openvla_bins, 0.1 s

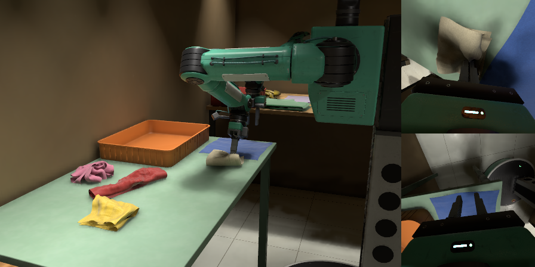R 233 -52 1764, 1 97 25, 93 9 -36, 30. L 124 85 1498, -16 98 -14, 23 17 96, 2. Base. Camera 489, -1 -97 -26

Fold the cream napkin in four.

128 128 128 128 128 128 69 128 128 127 128 128 128 18 128 128 128
